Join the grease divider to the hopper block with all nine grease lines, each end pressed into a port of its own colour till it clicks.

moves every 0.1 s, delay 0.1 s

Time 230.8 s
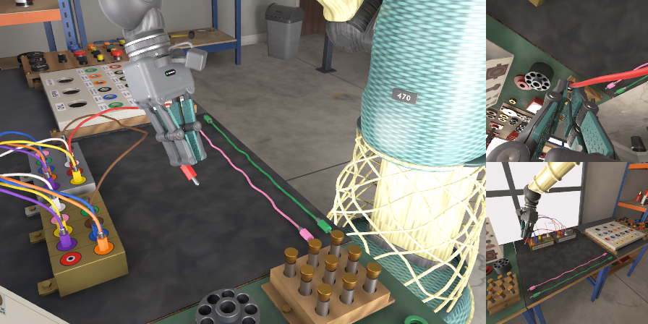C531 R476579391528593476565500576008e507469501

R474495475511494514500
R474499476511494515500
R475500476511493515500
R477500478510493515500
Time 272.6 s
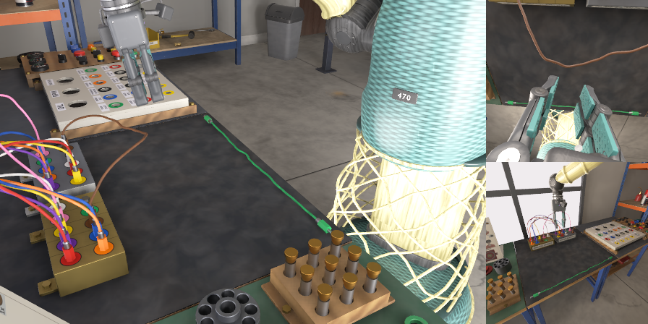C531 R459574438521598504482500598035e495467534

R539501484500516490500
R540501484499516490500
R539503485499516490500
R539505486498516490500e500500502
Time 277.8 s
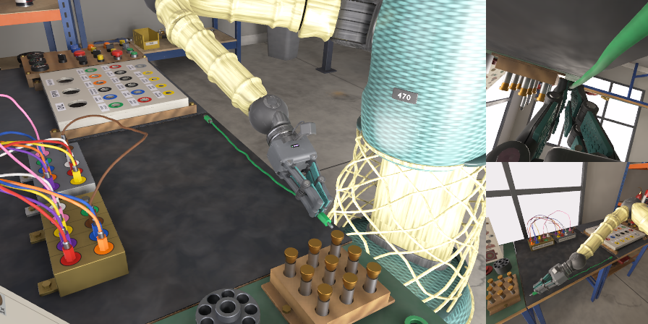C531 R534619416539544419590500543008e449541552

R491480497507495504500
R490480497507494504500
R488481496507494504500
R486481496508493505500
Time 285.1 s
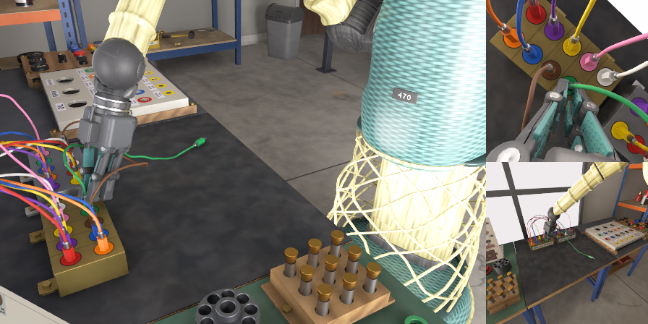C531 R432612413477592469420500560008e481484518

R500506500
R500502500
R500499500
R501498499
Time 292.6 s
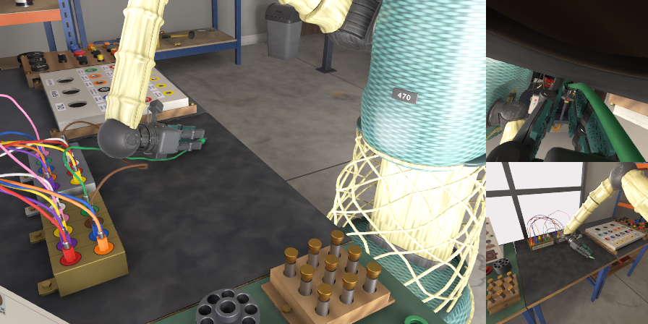C531 R468625492558537573422500562016e465509517

R500501500500500500483
hold
hold
hold
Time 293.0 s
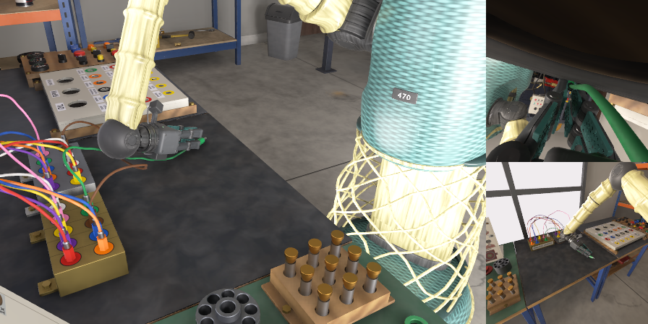C531 R468625492558537573422500562008e465509517

R500499500499500501500
R500492500497500502500e501492511
R499482499495500503500e504484517
R495472498493501506500e509474524
R491465496491502508500e512469530
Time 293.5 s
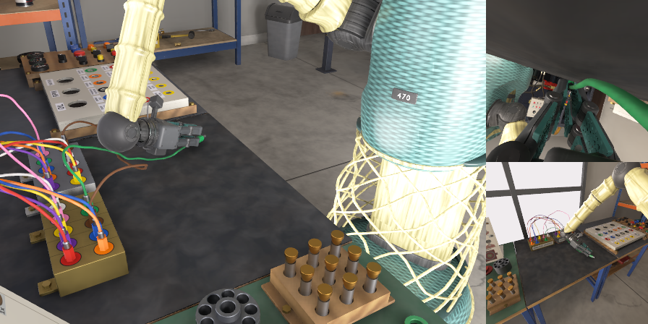C531 R467622491557541571421500562008e466505521

R486462494488502510500e514467535
R482461493487503511500e515468537
R478461491487504511500e515472535
R475462489487504511500e514477532
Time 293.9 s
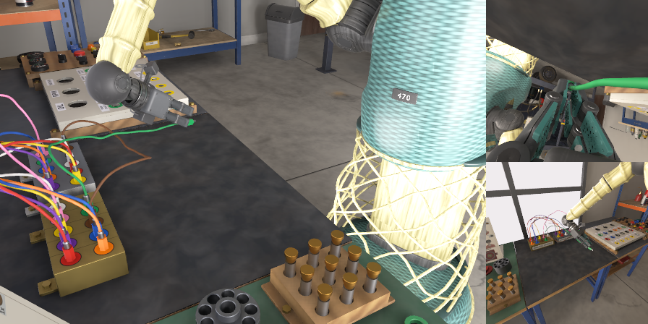C531 R460604489551563559424500565008e473489539

R471464487487504512500e512482527
R469465485488504512500e511485523
R466466484488504512500
R465468483488504512500
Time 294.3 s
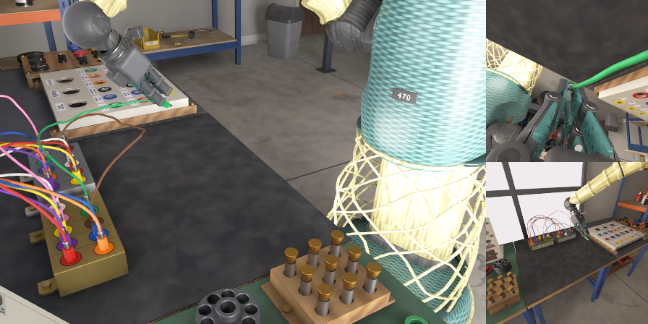C531 R447589483542580542429500570008e478482549

R464472482488504512500
R464475482488504513500e504495510
R463481482488505514500e502498509
R463486481488505514500e501499507
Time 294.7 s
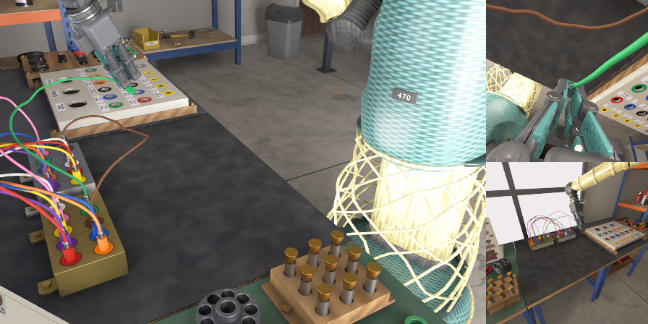C531 R431577475528593525433500574008e480480553

R463493480488504514500e500500504
R463497480488504515500e499501503
R464499481489505515500e499501503
R466500482489505515500
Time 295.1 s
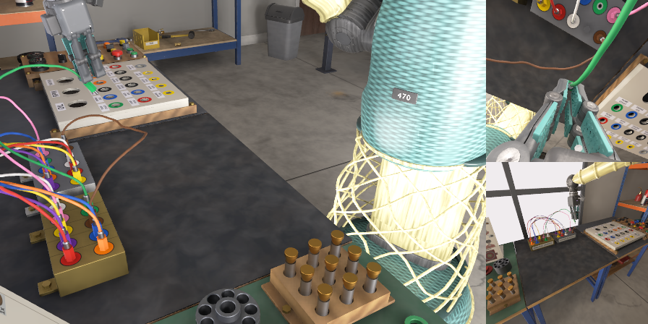C531 R415574467509599507438500579008e480480554

R470501483488505516500
R473502484488505517500
R478504487489505517500
R482509488490505516500
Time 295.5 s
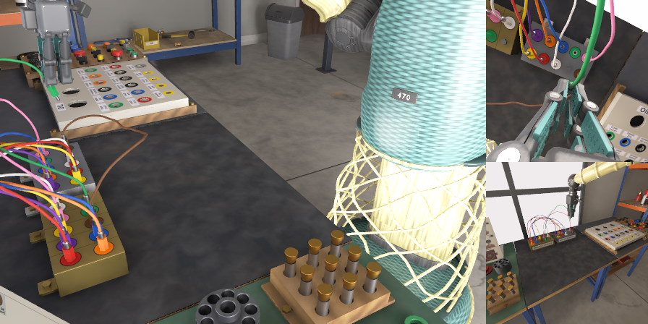C531 R402574460486599490445500583008e481478555

R486524490492506513500e503497492
R490540492494506510500e499501483
R495549495497504506500e496505479
R500547498499502502500e493508480
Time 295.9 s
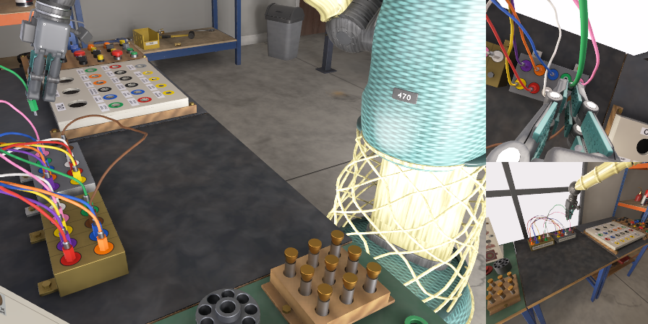C531 R396586456468593482452500588008e481479549

R502540500e492509484
R502532500500501500500e493508487
R501522500
R501514500
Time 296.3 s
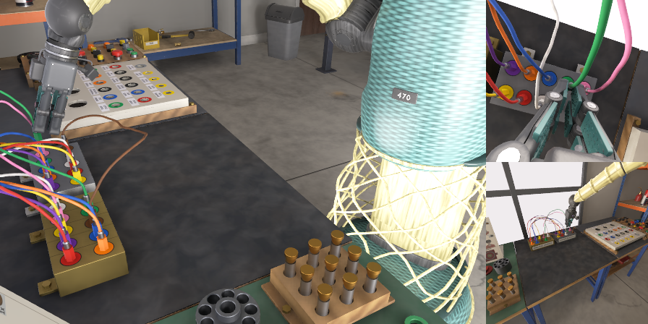C531 R396602456467593483453500589008e478482543

R501506500
hold
hold
R501499500
hold
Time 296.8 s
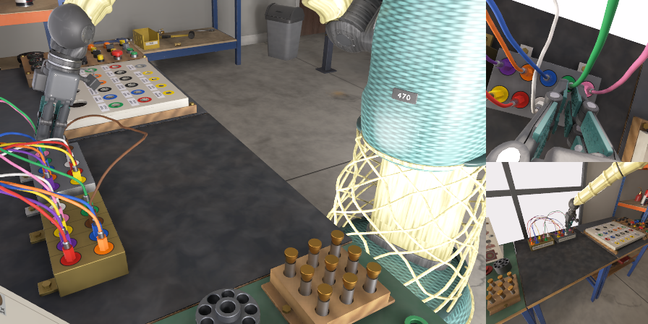C531 R396605456467593483453500588008e478482543

R500502500499500499500
R499506499
R499507500499499499500
R500506499
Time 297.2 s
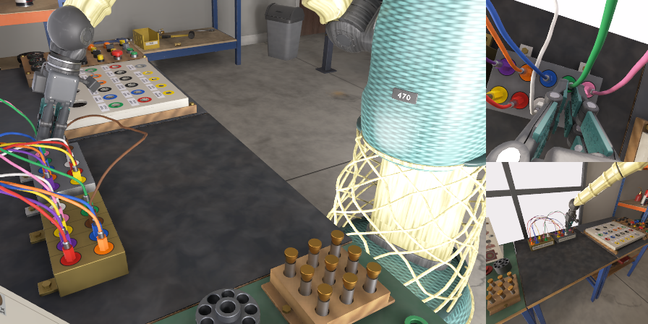C531 R395606456468593482453501588008e477484543

R501505500500500500500
R501505500
hold
R501501500
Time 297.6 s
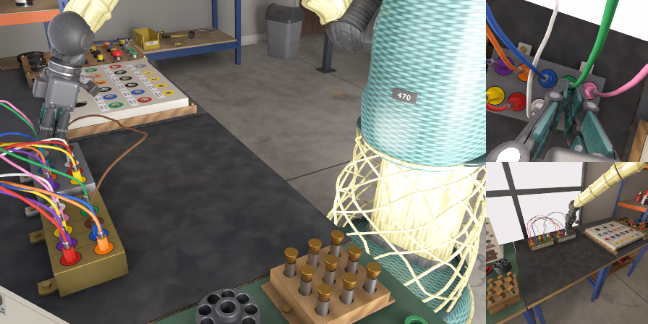C531 R395609456468593481453502588008e476485542

hold
hold
R500503499
R500507499
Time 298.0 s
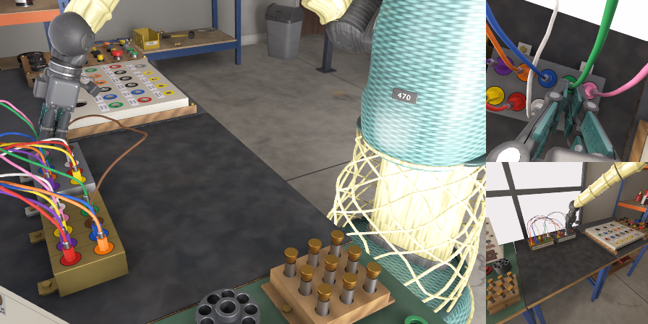C531 R396609456468593481453502588008e476485542

R501509500
R501509500
R501509500
R500509500
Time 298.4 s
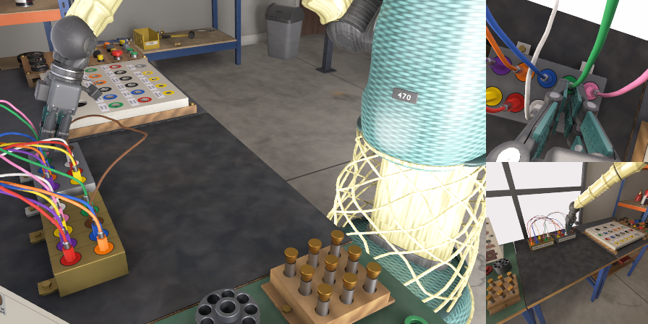C531 R396611456467592481453501588008e476485540

R500509500
R500509500
R500509500
R500510500
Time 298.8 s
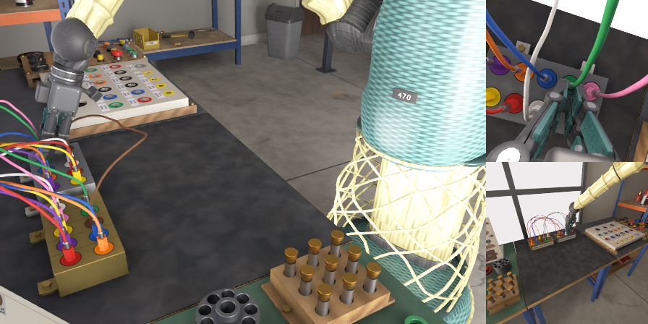C531 R396611456467592481453502588008e476485540

R500511500
R500512500
R500513500
R500514500
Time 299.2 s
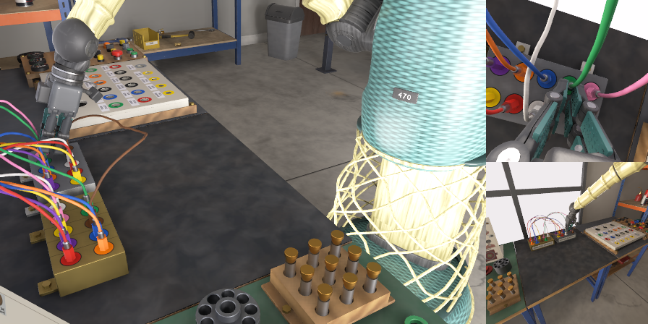C531 R396612456466592480453502588008e476485540

hold
hold
hold
hold
R501507499
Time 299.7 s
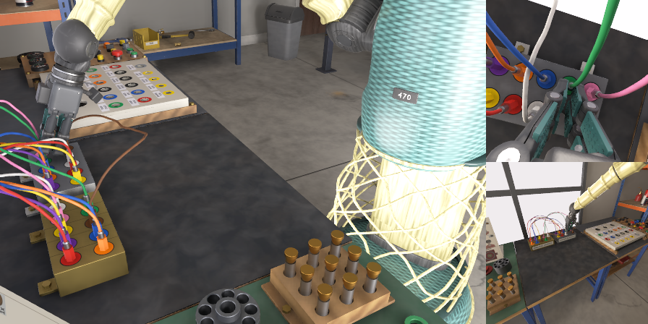C531 R395612456466592480453502588008e476485539

R501501499e494506508
R501499499
R501497499
R501497499
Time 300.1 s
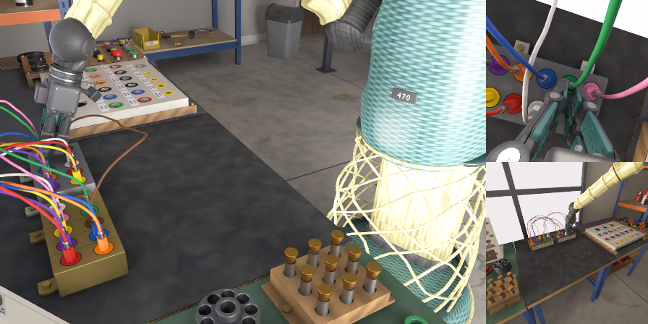C531 R395612456468593482453501588008e475486541

hold
hold
R501499500500500500500
hold
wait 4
